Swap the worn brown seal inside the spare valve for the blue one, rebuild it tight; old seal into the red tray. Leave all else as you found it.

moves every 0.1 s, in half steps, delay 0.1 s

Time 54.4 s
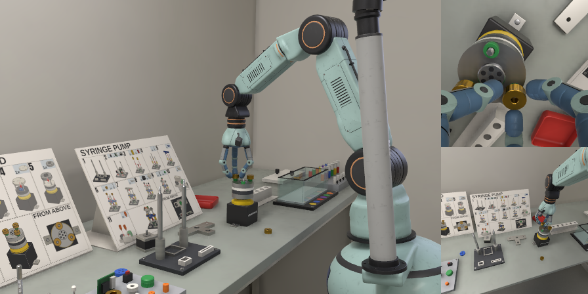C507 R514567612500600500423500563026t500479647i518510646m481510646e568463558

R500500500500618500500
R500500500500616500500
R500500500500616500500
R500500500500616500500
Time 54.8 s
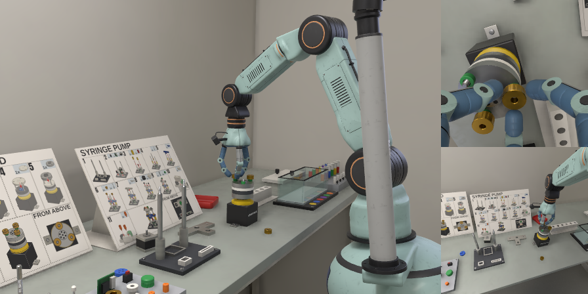C507 R514567612500600500499500600026t500479647i518510646m481510646e568463558

R500500500500618500500
R500500500500618500500
R500500500500618500500
R500500500500616500500
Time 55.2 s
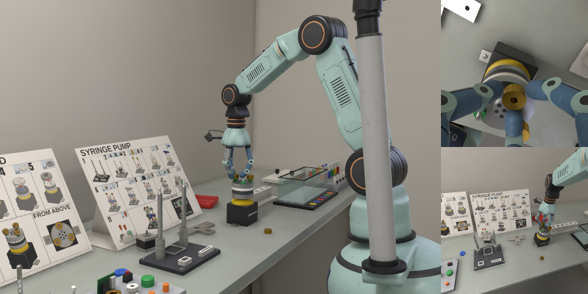C507 R514567612500600499577500563026t500479647i518510646m481510646e568463558

R500500500500616500500
R500500500500618500500
R500500500502618500500
R500500500502610500500t500506499i496498500m504498500
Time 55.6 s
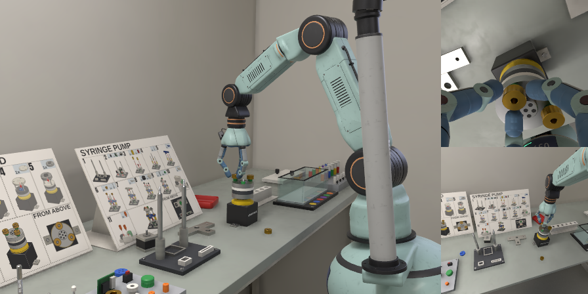C507 R514567612500600500598500481026t500479647i518510646m481510646e568463558

R500500500500570500500
R500500500500528500500t500506499i496498500m504498500
Rt500499500i498499500m500501500
Rt500504498i494497497m506496497
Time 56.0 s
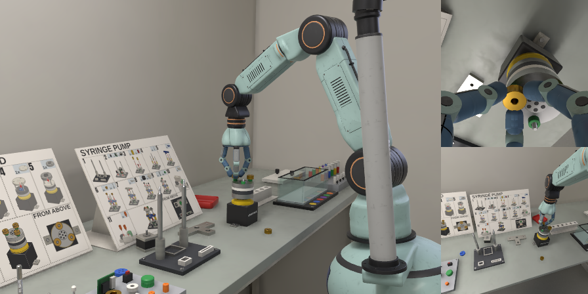C507 R514567612500600500587500451020t500483647i516509647m484510647e568463558

R500500500500500500500t500510495i488493493m512493493
Ri489494494m511493494
R500500500500492500500t500509496
R500498500500452500500
R500498500500408500500i489494494m511493494
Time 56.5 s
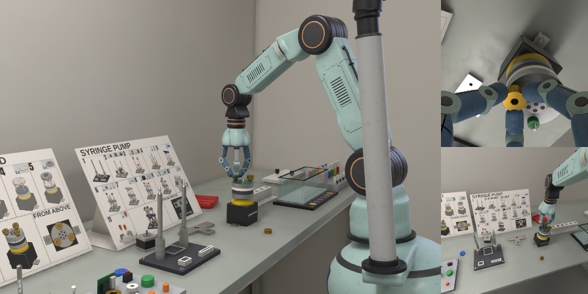C507 R514567612500600500593500464017t500484646i514509646m485508646e568463558

R500498500500386500500t500510496i489492494m512493494
R500498500500382500500t500511495i487491493m514492493
R500498500500384500500t500512494i486490492m516492492
R502500500500384500500
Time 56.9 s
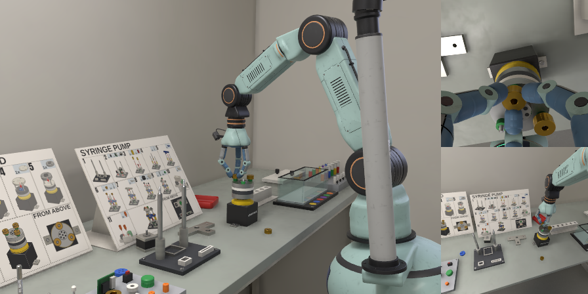C507 R514567612500600500587500548017t500484646i514508646m485508646e568463558

R502500500500384500500
R502498500500382498500
R500498500500382498500
R500500500500384500500
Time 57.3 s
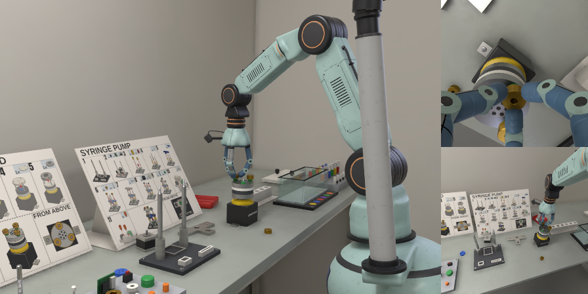C507 R513567612501600500518500598016t500484646i514508646m485508646e568463558

R502500500500384500500
R502498501500384500500
R500498502500384500500
R500500502500384500500
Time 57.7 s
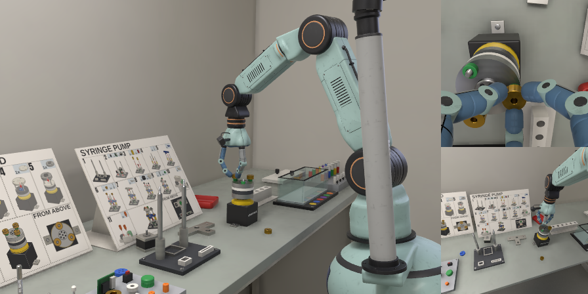C507 R514567612500600500436500577016t500484646i514508646m486508646e568463558

R500500502500382500500
R500498502500382498500t500513494m514491492
R500498502500382498500
R500500502500384500500
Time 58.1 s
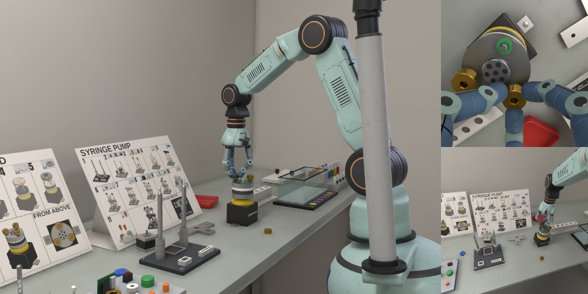C507 R514567612501600500400501499016t500484646i514508646m485508646e568463558

R500500502500384500500
R500498502500384500500
R499498502500382500500
R499500502500384500500
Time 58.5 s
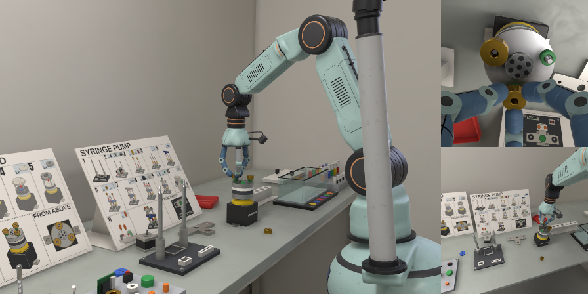C507 R514567612500600500438500422016t500484646i514508646m485508646e568463558

R498500500500384500500
R498498500500382500500
R498498500500384500500
R498500500500390502500t500509496i489493494m511493494
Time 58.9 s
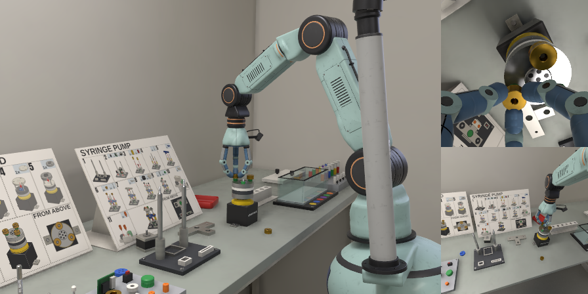C507 R514567612501600500520499402016t500484646i514508646m485508646e568463558

R500500500500430502500t500503498i496497498m504498498
R500500500500470500500t500499500i501500500m499500500
Rt500497500i503501500m498501500
Rt500497500i503501500m498502500
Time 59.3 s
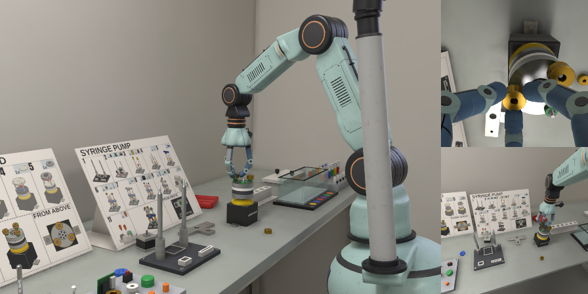C507 R514567612500600500551500414020t500482646i516509646m483509646e568463558

hold
R500500500m499500500
R500500500500508500500t500499500i501501500m499500500
R500500500500550500500t500499500
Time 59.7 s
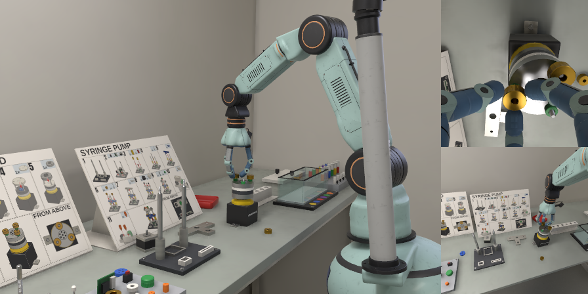C507 R514567612500600500549500413024t500480646i518510646m482510646e568463558

R500500500500594500500m500501500
R500500500500612500500
R500500500500616500500m500501500
R500500500500618500500
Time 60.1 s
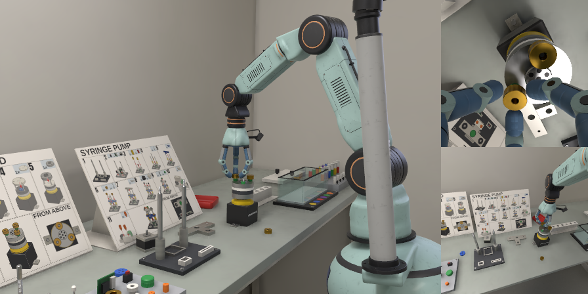C507 R514567612500600500474500404026t500479646i518510646m482510646e568463558

R500500500500618500500
R500500500500616500500
R500500500500618500500
R500500500500618500500
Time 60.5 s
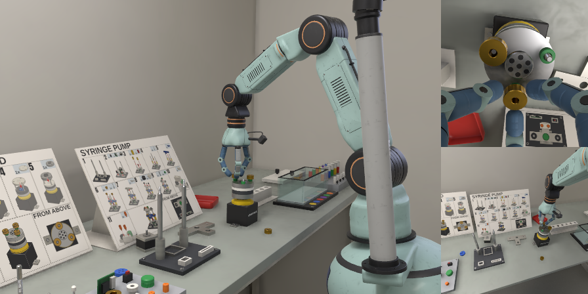C507 R514567612500600500409500459026t500479646i518510646m482511646e568463558

R500500500500616500500
R500500500500616500500
R500500500500616500500
R500500500500616500500
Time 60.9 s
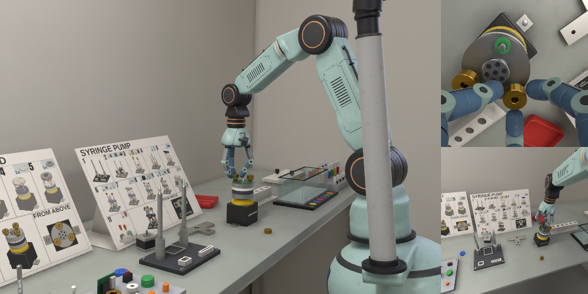C507 R514567612501600500411500545026t500479646i518510646m482511646e568463558

R500500500500616500500
R500500500500616500500
R500500500500616502500
R500500500500618502500
